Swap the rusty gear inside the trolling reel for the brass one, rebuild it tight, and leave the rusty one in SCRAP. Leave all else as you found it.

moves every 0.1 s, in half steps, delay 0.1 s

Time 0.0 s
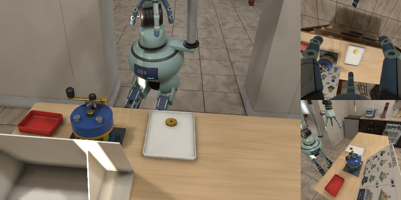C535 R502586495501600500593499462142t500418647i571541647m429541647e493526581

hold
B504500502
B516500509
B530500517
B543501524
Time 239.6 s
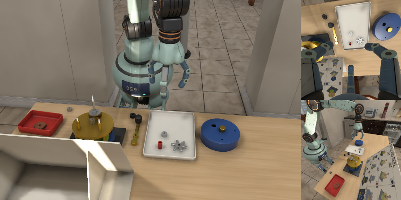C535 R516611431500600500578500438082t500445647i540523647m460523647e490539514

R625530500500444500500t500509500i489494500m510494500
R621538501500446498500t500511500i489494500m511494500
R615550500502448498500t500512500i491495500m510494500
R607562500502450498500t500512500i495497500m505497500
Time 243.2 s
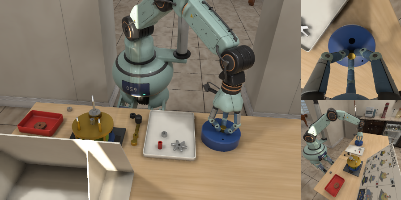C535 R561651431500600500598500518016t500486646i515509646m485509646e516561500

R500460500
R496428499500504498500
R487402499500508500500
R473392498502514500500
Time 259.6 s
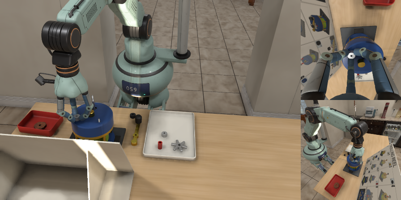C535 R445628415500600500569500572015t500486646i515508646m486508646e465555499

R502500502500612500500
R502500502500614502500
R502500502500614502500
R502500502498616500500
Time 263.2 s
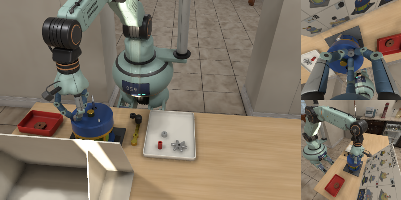C535 R445626415500600500435500576022t500482647i517509646m483510646e466555499

R500500500502382500500
R500500500502382500500i500501500
R500502500502380500500m499500500
R500502500502382500500
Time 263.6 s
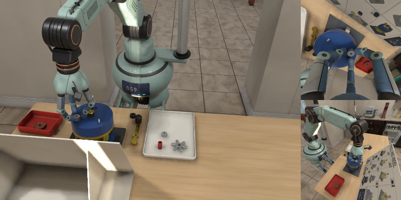C535 R445626415500600500400500497025t500479647i517510646m483510646e466555499

R500500500502382500500i501500500
R500500500500382498500
R500500500500382498500
R500500500502382500500
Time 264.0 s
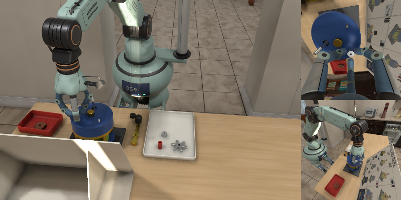C535 R445627415500600500440500420026t500479647i518510646m482510646e466555499

R500500500502380502500
R500500500502382500500
R500500500502382500500
R500500500500382500500
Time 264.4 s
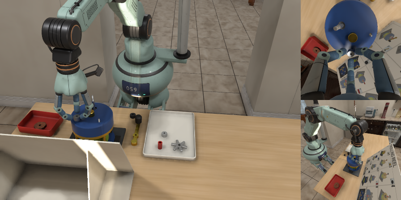C535 R445627415500600500525500403026t500479647i518510646m482510646e466555499

R500500500500382500500
R500500500502382500500
R500500500502384500500
R500500500502382500500
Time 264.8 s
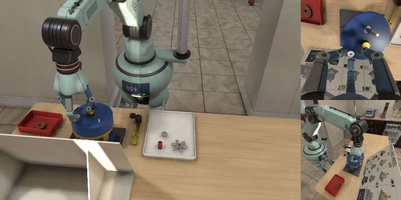C535 R445627415500600500591500459026t500479647i518510646m482510646e466555499

R500500500500380500500
R500502500500380500500
R500502500502384500500
R500504500502384500500
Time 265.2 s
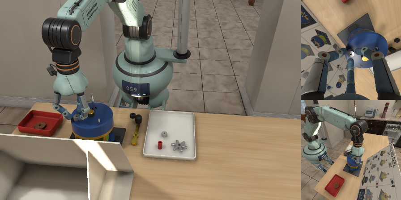C535 R445627415500600500589500546026t500479647i518510646m482510646e466555499

R500506500500390500500
R500504500500430500500
hold
R500500500500496500500
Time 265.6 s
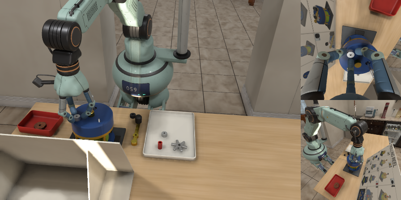C535 R445628415500600500545500589026t500479647i518510646m482510646e466555499

hold
R500500500500504500500t500506499i496498500m504498500
R500502500500518500500
R500502500500536500500t500505500
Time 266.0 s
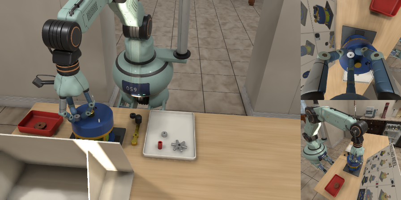C535 R445628415500600500546500589022t500482646i517509646m483509646e466555499

R500502500500560500500t500499500i496498500m504498500
R500502500498580500500i500501500m504498500
R500500500498598500500t500504499i497499499m503498499
R500500500500610500500t500509497i492496496m507495496
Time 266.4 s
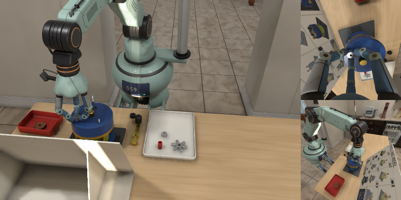C535 R445628415500600500578500563019t500482647i515508647m486509647e466555499

R500500500500618500500t500512495i487493493m512491492
R500500500498620500500t500512495i487493493m512491492
R500500500498618500500t500511495
R500500500500618500500
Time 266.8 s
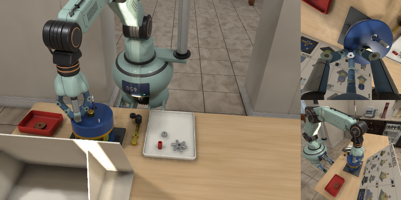C535 R445628415500600500596500472015t500484647i513508646m487510646e466555499

R500500500500620500500m511490493
R500500500498618500500
R500500500498618500500
R500500500500620500500
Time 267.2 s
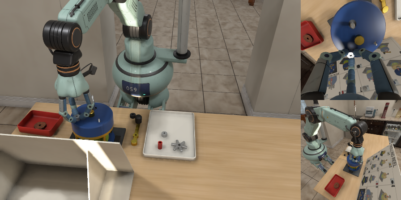C535 R445628415500600500538500407015t500484647i513508646m487510646e466555499

R498500500500620500500
R498500500498618500500
R500500500498620500500
R500500500498618500500
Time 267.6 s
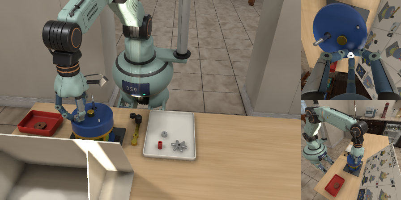C535 R445628415500600500451500413015t500484647i513508646m487510646e466555499

R500500502498618500500
R500500502498618500500
R500500500500620500500
R500500500500618500500
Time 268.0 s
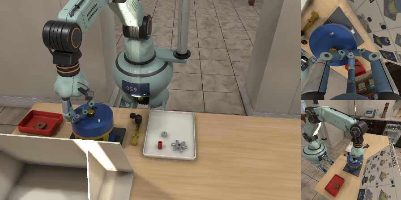C535 R445628415500600500401500484015t500485646i513508646m487510646e466555499

R500500502498620500500
R500500502498618500500
R500500500498618500500
R500500500500620500500t500511494i488495493m510489493
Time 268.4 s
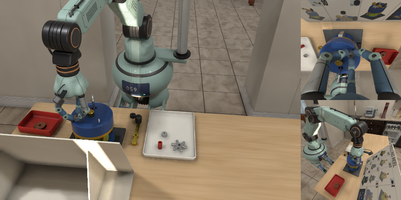C535 R445628415500600500419500558015t500484647i513508646m487510646e465555499

R500500500500620500500
R502500500500610500500
R502498502500568502500
hold
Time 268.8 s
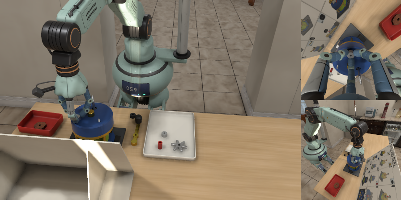C535 R445628415500600500499500600015t500485646i512509645m487509646e465555499

hold
hold
R502496500500482500500t500506498i494497498m506495497
R502494500500462500500t500501500i499500500m501500500
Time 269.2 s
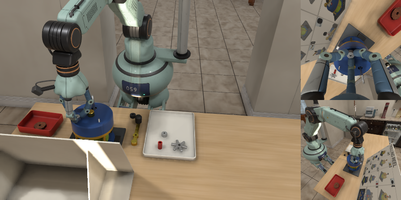C535 R445628415500600500502500600015t500484646i512509645m487509646e466555499

R502492500500438500500t500498500i502501500m498501500
R500490500500418500500t500497499i503501499m497502499
R500494500500402500500
R500498500502388500500t500498500i502500500m498501500
